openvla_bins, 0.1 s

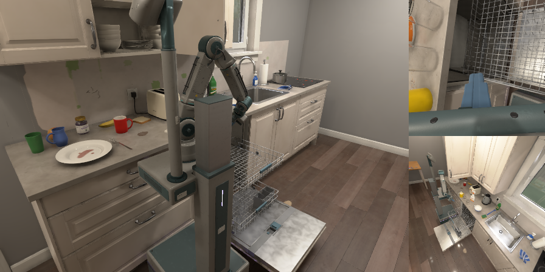R 173 -79 1449, -18 43 89, 74 66 -17, 0. Base. Camera 1508, -1 -91 -40

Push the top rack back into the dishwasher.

144 145 135 129 128 129 0 128 128 128
